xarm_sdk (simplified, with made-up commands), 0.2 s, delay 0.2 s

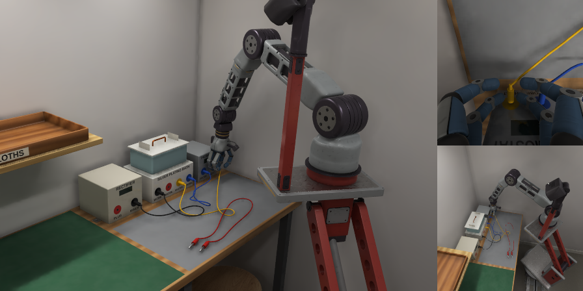R 733 228 53, 5 4 -100, -62 78 0, 30, tips 18 -23 131, 18 23 131, -18 18 146, -18 -18 146. Base. Camera -1076 689 861, 91 -23 -35, -23 -97 5
arm.set_servo_cartesian([733.3, 228.4, 53.1, -179.8, 3.5, -141.4])
arm.set_gripper_position(200)
arm.move_thumb(18.4, -22.9, 130.6)
arm.move_index(18.4, 22.8, 130.5)
arm.move_middle(-18.4, 18.1, 146.0)
arm.move_ring(-18.4, -18.0, 146.3)
base.move(0.0, 0.0, 0.0)

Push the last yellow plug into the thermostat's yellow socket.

arm.set_servo_cartesian([725.7, 222.9, 52.2, -179.8, 3.5, -141.4])
arm.set_gripper_position(199)
arm.move_thumb(18.4, -22.8, 130.6)
arm.move_index(18.4, 22.4, 130.2)
arm.move_middle(-18.4, 16.5, 146.7)
arm.move_ring(-18.4, -16.2, 146.8)
base.move(0.1, -0.1, 0.0)
